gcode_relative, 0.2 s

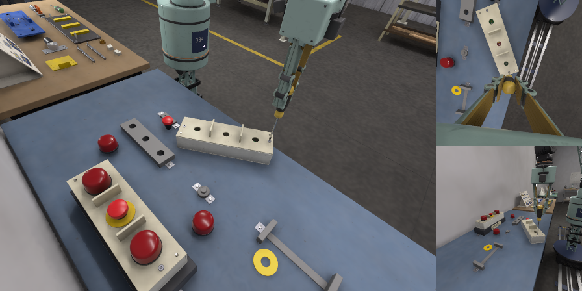R 888 -393 240, 0 0 -100, -11 99 0, 30. Base. Camera 1085 -895 569, -43 53 -74, 72 69 8

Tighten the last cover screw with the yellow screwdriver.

G91 G1 X0.6 Y-0.9 Z0.0 A0.1 B0.0 C17.4 S20.5
